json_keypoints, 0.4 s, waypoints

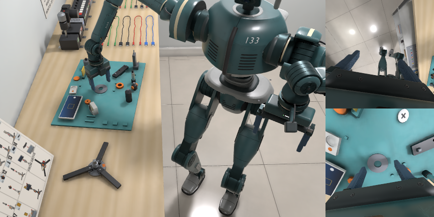R 198 -589 42, 0 1 -100, -97 24 0, 80. L 387 253 372, 0 0 -100, 0 -100 0, 110. Base. Camera 1003 269 1025, -59 -37 -71, -53 85 0
{"right": {"points": [197.8, -590.6, 162.3, 245.9, -601.2, 42.1, 149.2, -577.6, 42.5]}, "left": {"points": [387.0, 252.7, 492.4, 387.1, 187.7, 372.4, 386.9, 317.7, 372.4]}, "base": [0.0, 0.0, 0.000]}

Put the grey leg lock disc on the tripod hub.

{"right": {"points": [204.5, -587.8, 148.7, 252.6, -600.8, 28.7, 155.9, -577.1, 28.7]}, "left": {"points": [386.9, 252.8, 492.5, 387.0, 187.8, 372.5, 386.9, 317.8, 372.5]}}
